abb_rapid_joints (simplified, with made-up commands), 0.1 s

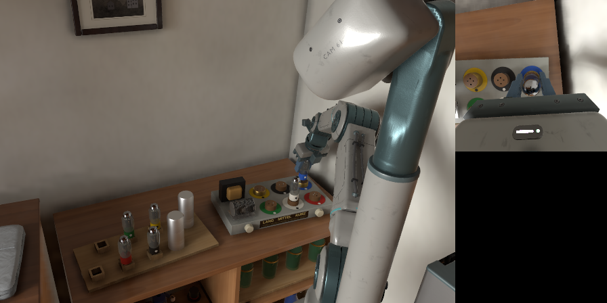R joints 44 62 14 61 -1 39 -32, 674 -412 109, 36 -5 -93, -11 -99 0, 35. Torso joints 495. Base. Camera -322 501 921, 74 -44 -50, -50 -87 3
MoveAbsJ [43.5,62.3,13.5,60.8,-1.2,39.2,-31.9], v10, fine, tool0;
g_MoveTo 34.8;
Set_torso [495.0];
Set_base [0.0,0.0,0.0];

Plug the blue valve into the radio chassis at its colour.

MoveAbsJ [43.4,63.8,13.4,60.5,-1.3,38.3,-32.1], v80, fine, tool0;
g_MoveTo 24.9;
Set_base [-0.1,0.0,0.0];
